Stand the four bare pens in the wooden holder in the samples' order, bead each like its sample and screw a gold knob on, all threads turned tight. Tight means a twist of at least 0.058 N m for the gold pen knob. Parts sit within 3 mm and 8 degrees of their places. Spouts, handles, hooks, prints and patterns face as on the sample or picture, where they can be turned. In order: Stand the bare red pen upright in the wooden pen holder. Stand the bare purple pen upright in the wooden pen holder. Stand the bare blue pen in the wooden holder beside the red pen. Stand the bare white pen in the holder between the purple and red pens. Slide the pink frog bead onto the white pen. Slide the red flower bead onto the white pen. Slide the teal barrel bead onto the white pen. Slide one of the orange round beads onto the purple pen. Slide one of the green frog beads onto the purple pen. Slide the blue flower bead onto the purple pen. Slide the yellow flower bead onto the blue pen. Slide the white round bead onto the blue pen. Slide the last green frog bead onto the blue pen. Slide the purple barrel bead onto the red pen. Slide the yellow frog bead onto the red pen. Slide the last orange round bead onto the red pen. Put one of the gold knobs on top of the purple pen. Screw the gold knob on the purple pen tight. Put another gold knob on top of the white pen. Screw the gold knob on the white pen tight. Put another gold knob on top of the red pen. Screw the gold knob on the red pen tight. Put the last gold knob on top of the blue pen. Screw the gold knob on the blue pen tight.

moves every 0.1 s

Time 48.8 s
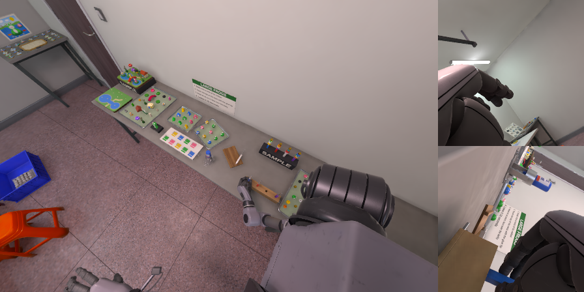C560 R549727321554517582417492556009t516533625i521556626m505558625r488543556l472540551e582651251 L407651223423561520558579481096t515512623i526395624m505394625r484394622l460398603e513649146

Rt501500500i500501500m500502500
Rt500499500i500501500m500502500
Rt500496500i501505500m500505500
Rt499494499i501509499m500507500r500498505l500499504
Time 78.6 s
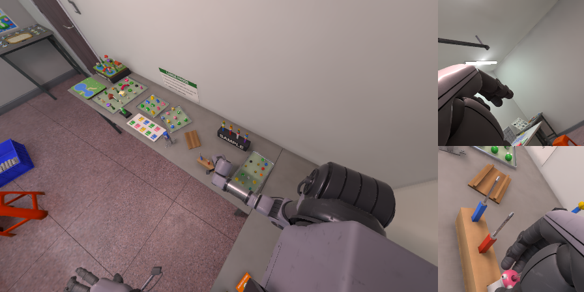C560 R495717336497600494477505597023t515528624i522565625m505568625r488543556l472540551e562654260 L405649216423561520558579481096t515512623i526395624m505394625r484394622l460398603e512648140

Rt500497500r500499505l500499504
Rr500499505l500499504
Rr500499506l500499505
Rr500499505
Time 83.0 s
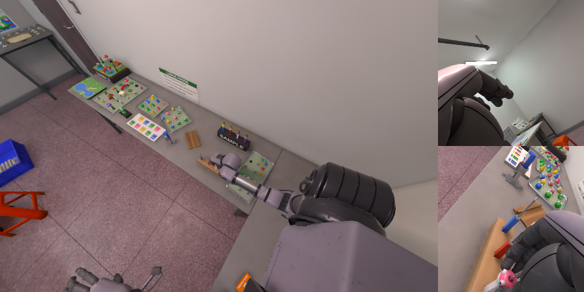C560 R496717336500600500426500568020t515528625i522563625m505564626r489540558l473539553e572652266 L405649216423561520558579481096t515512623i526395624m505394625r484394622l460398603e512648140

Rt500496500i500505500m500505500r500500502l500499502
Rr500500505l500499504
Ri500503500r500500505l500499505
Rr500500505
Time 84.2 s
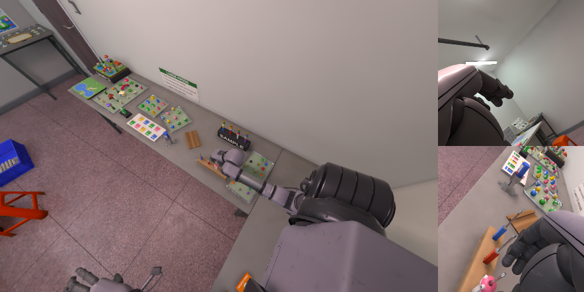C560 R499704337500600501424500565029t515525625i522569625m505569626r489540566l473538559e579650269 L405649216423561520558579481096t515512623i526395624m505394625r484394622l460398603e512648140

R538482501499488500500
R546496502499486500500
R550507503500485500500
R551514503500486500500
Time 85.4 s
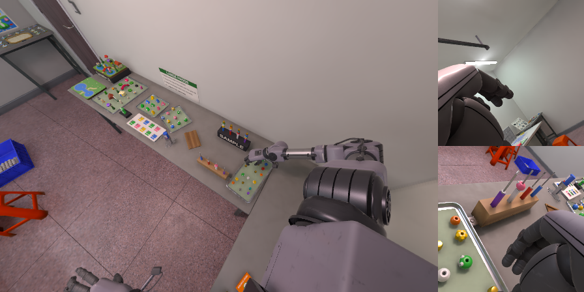C560 R555717339500600500401500513029t515525625i522569625m505569626r489540566l473538559e620608302 L405649216423561520558579481096t515512623i526395624m505394625r484394622l460398603e512648140

R536515501500489500500
R536516501499489500500
R538517501499488500500
R533515500499489500500
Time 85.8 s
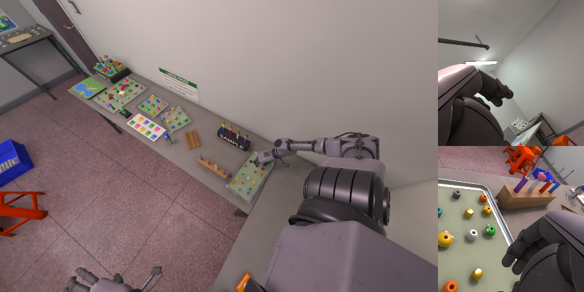C560 R571724340500600500400500497029t515525625i522569625m505569626r489540566l473538559e617608305 L405649216423561520558579481096t515512623i526395624m505394625r484394622l460398603e512648140

R524511500499492500500
R513507500
hold
R501500500500499500500
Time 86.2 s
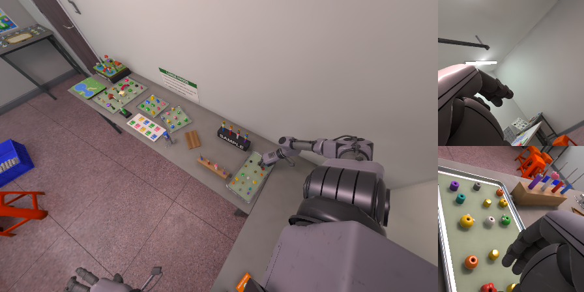C560 R578727340500600500401500490029t515525625i522569625m505569626r489540566l473538559e616611304 L405649216423561520558579481096t515512623i526395624m505394625r484394622l460398603e512648140

hold
hold
R500505500
R500510500
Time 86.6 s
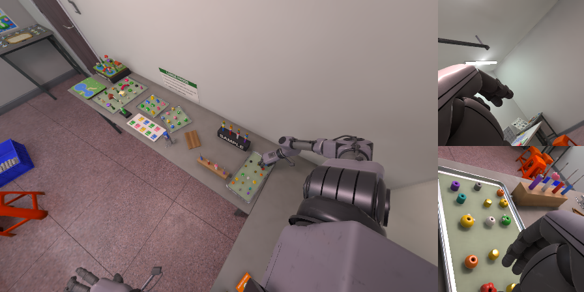C560 R578728340500600500401500489029t515525625i522569625m505569626r489540566l473538559e615612304 L405649216423561520558579481096t515512623i526395624m505394625r484394622l460398603e512648140

R499517500
R500522500500500499500
R499524500
R499521500
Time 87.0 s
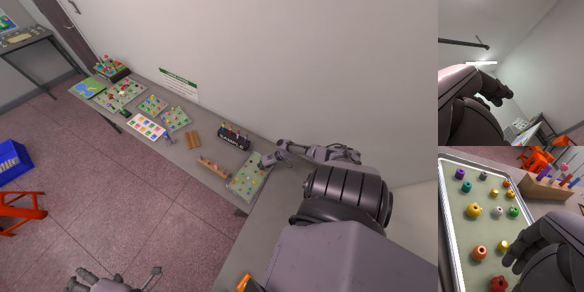C560 R578736340500600500401500489029t515525625i522569625m505569626r489540566l473538559e610622301 L405649216423561520558579481096t515512623i526395624m505394625r484394622l460398603e512648140

R500514500
R501508500
R501503500
hold
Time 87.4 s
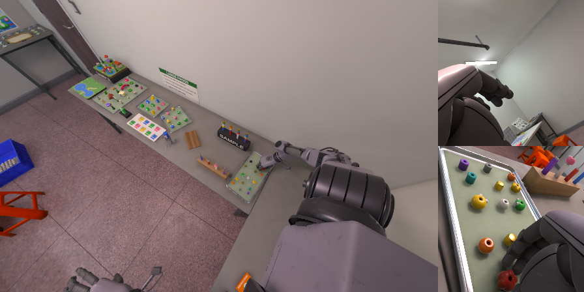C560 R578740340500600500401500489029t515524625i522569625m505569626r489540566l473538559e606626300 L405649216423561520558579481096t515512623i526395624m505394625r484394622l460398603e512648140

Ri500501500m500501500
Rt500503500i500499500m500498500
Rt500506500i500496500m500494500
hold
Rt500506500i500496500m500494500
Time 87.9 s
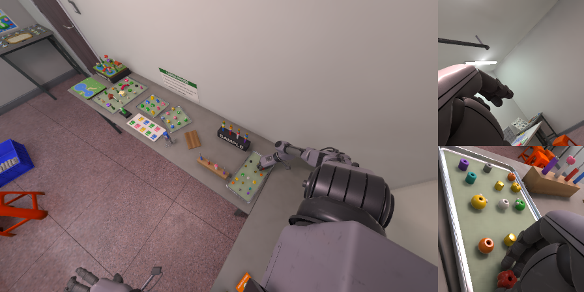C560 R578740340501600500401501489020t515529625i522565625m505563626r489540566l473538559e606626300 L405649216423561520558579481096t515512623i526395624m505394625r484394622l460398603e512648140

Rt500505500i500496500m500494500
Rt500503499i500496500m500497499
Rt500501499i500496500m500500499
Ri500495500
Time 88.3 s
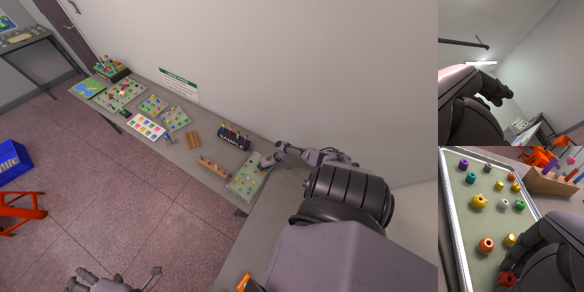C560 R578740340500600500401500489018t515529625i522561625m505562626r489540566l473538559e606626300 L405649216423561520558579481096t515512623i526395624m505394625r484394622l460398603e512648140

Rt500505499i500499500m500497499
Rt501510498i500498499m500494499r500500498l500500499
Ri500499499m500495499r500500497l500500497
Ri500497499
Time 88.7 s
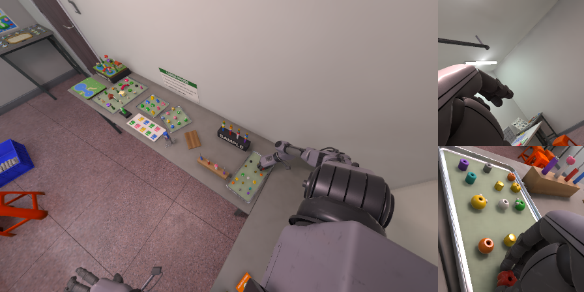C560 R578740340500600500401500489016t515531624i522562625m505561626r489540564l473538557e606626300 L405649216423561520558579481096t515512623i526395624m505394625r484394622l460398603e512648140

Rt500509498m500495498r500500497
Ri500496499r500500497l500500498
Rl500500498
R499500500t501510498m500494498r500500497l500500498
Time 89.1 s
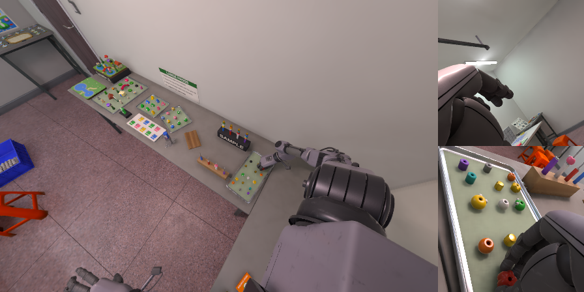C560 R578740340500600500401500489015t515531625i522561625m505561626r489540561l473538555e606626300 L405649216423561520558579481096t515512623i526395624m505394625r484394622l460398603e512648140

R496497500t501510497l500501498
R491493500500499500500r500501497l500501498
R481487500501496500500m500494497l500501498
R471481499501493500500t501510497i500496498r500501498l500501498
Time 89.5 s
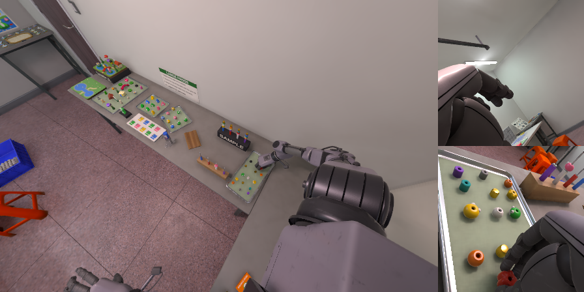C560 R572736340501600501401501486015t515531624i522561625m505561626r488541557l473539552e608624300 L405649216423561520558579481096t515512623i526395624m505394625r484394622l460398603e512648140

R461477499500489500500r500501499
R456474498499485500500t501511497r500501499l500501499
R453472499500483500500i500496499r500502499
R453472498500483501500m500493497
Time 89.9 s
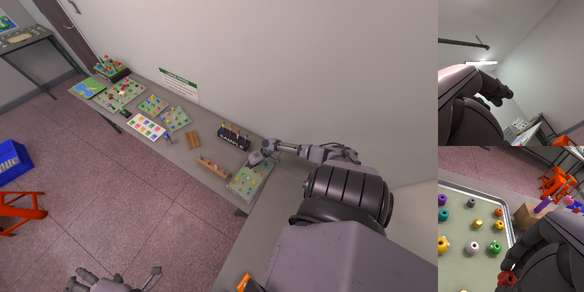C560 R554725339501600501406501465015t515531624i522561625m505561625r488543556l472540551e609621302 L405649216423561520558579481096t515512623i526395624m505394625r484394622l460398603e512648140

R452472498500483501500
R453473498500483500500t501512497i500495499
R452473498500483500500
R452473498499483500500
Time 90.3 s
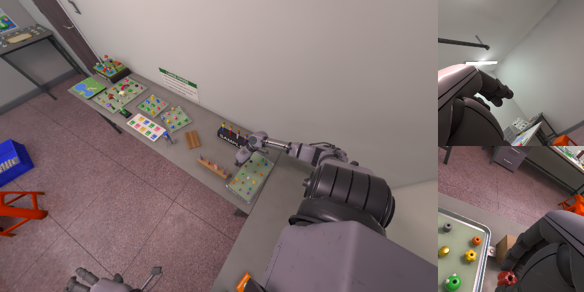C560 R534714338500600501418501443015t515531624i522561625m505561625r488543556l472540551e603625304 L405649216423561520558579481096t515512623i526395624m505394625r484394622l460398603e512648140

R453474499499484500500
R452475499500484500500
R451476498500483501500
R451478498500483501500
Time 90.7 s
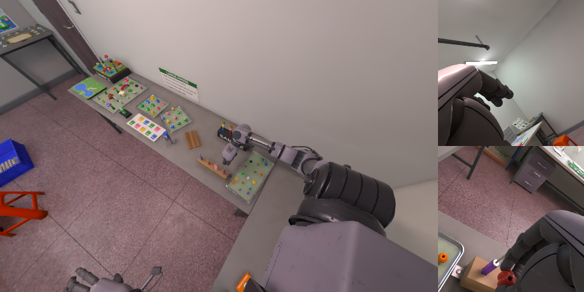C560 R514703338499600500434500425015t515531624i522561625m505561625r488543556l472540551e588634305 L405649216423561520558579481096t515512623i526395624m505394625r484394622l460398603e512648140

R451482498500483500500
R453486498500485499500
R464492498500489500500
R477496499500493500500
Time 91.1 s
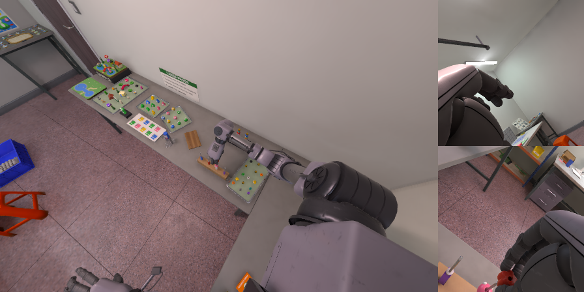C560 R497698337499600500449500414015t515531624i522561625m505561625r488543556l472540551e564642304 L405649216423561520558579481096t515512623i526395624m505394625r484394622l460398603e512648140

R490499499500496500500
hold
hold
hold
R501501500
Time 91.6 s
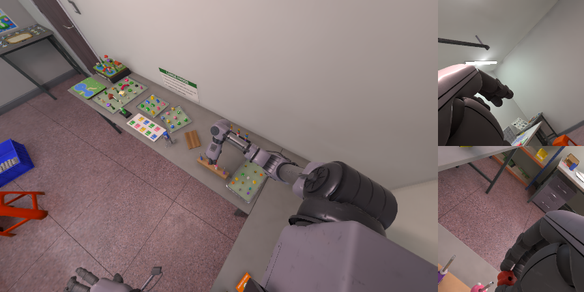C560 R495698337499600500451500413015t515531624i522561625m505561625r488543556l472540551e560642303 L405649216423561520558579481096t515512623i526395624m505394625r484394622l460398603e512648140

R501503499500501499500
R502506498
R503508497500502500500
R503511498
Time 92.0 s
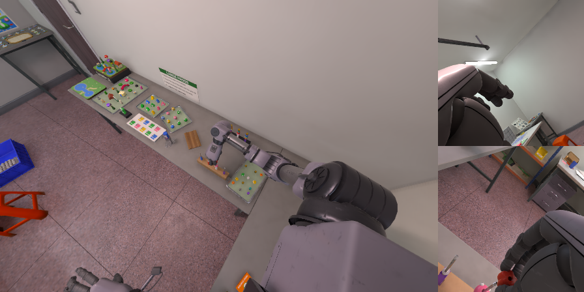C560 R496700336500600500450500413015t515531624i522561625m505561625r488543556l472540551e561643302 L405649216423561520558579481096t515512623i526395624m505394625r484394622l460398603e512648140

R502513499
R500515500
R499517500
R500519500500500499500
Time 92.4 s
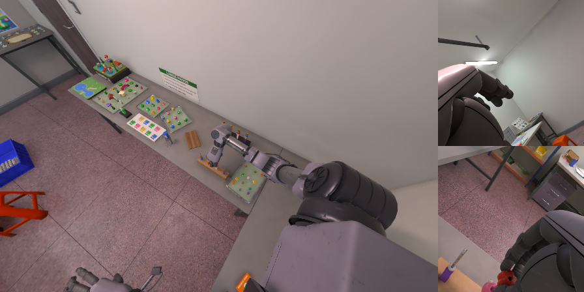C560 R497707336500600500450500414015t515531624i522561625m505561625r488543556l472540551e559644301 L405649216423561520558579481096t515512623i526395624m505394625r484394622l460398603e512648140

R500518500
R500514501500500500500
R499509500
hold
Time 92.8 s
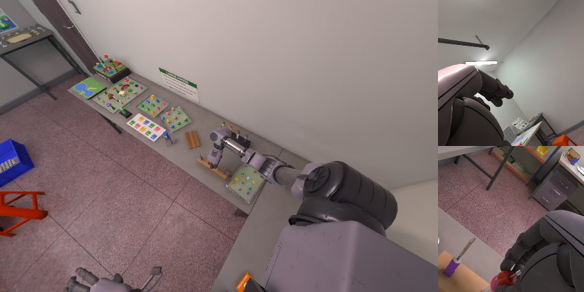C560 R496713336500600500450500414015t515531624i522561625m505561625r488543556l472540551e555644300 L405649216423561520558579481096t515512623i526395624m505394625r484394622l460398603e512648140

R500501500t500511497
hold
hold
hold
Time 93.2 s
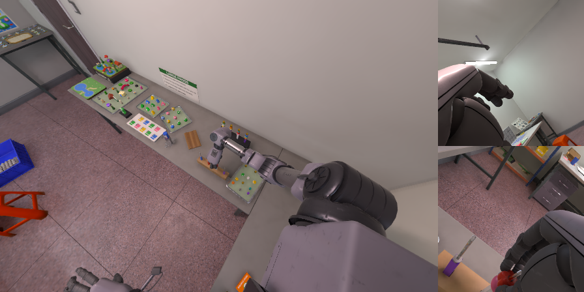C560 R496713336500600500450500414015t515531624i522561625m505561625r488543556l472540551e555644300 L405649216423561520558579481096t515512623i526395624m505394625r484394622l460398603e512648140

Rt500506498i500498499m500496498
Rt501500500i500500501m500499500
Rt500499500i500501500m500501500
Ri500501500
Rt500499500m500501500
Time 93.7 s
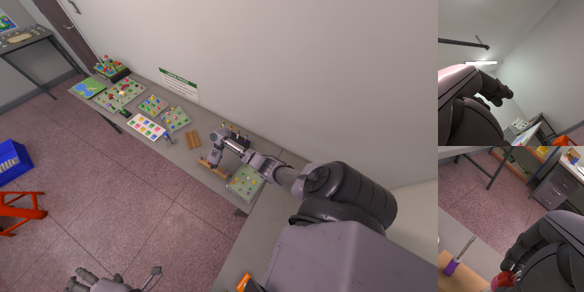C560 R496713336500600500450500414018t515529625i522562625m505562625r488543556l472540551e555644300 L405649216423561520558579481096t515512623i526395624m505394625r484394622l460398603e512648140

Ri500502500m500502500
Rt500495500i500505500m500506500
Rt500496500r500498504l500499504
Rt500498500m500503500r500499505l501498505
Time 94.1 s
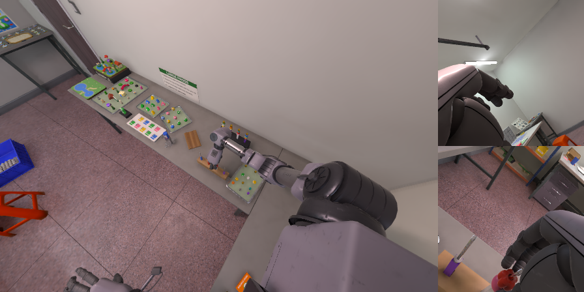C560 R496713336500600500450500414027t515525625i522567625m505568625r488542558l473539553e555644300 L405649216423561520558579481096t515512623i526395624m505394625r484394622l460398603e512648140

Rr500499505l501498506
R501497500i500501500r500499506l500499504
R501492499500501500500l500500503
R506484497500503500500r500499504
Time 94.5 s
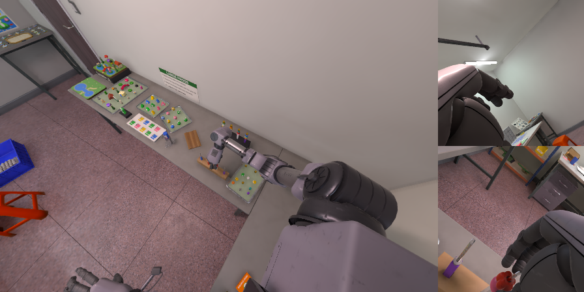C560 R497711336500600500449500414027t515526625i522568625m505568625r489541564l473538559e557644300 L405649216423561520558579481096t515512623i526395624m505394625r484394622l460398603e512648140

R511476494500506500500l500500501
R520474490500510500500
R528478486500514500500
R535486481499517500500t500502500i500499500m500499500
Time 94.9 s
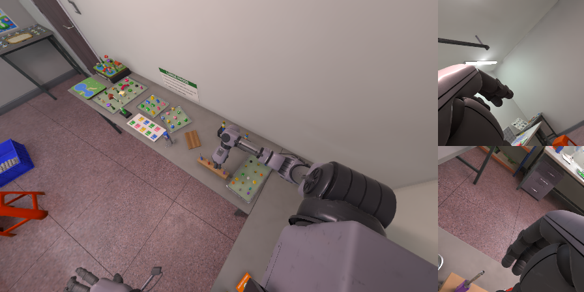C560 R506701331501600501436501424027t515526625i522568625m505568625r489540566l473538559e575642300 L405649216423561520558579481096t515512623i526395624m505394625r484394622l460398603e512648140

R538495478499518500500t500506498i500497499m500497499r500500499
R538504478499518501500t500502500i500499500m500498500r500500501
R539510478499519501500t500502500i500499500m500499500r500499500
R539515478500519500500t500505499i500498500m500498499r500500499l500500499
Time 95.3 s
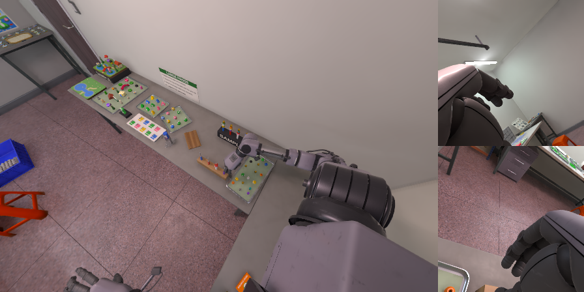C560 R522703322501600500418500443022t515529624i522566625m505566625r489540566l473538559e602629299 L405649216423561520558579481096t515512623i526395624m505394625r484394622l460398603e512648140

R538518479500518500500t500499500i500499500m500499500r500499500l500500501
R537521479500518501500r500500501
R536523480500518501500m500501501r500500501l500500501
R534524481500518500500
